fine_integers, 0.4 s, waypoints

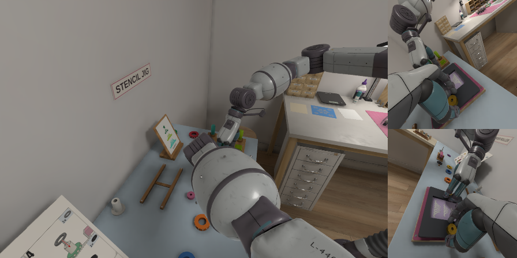R 651 -255 48, -1 -1 -100, 53 84 -1, 32, tips 21 32 153, 34 84 154, 9 84 154. L 674 -103 47, -1 1 -100, 32 95 1, 31, tips 22 -32 153, 34 -84 154, 9 -84 154. Base. Camera 694 402 625, 13 -81 -57, -99 -16 1
65131,-25504,4814,-8735,-30119,170,3182,2131,3169,15293,3386,8380,15445,862,8402,15447,67379,-10306,4667,-5105,-30894,-144,3139,2151,-3199,15293,3383,-8364,15448,941,-8392,15431,0,0,0

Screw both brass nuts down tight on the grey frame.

65248,-25454,4858,-1450,-31236,59,3214,2134,3166,15292,3392,8403,15449,860,8408,15443,67439,-10204,4728,2275,-31327,-85,3158,2144,-3215,15292,3431,-8365,15450,944,-8400,15427,3,-15,3
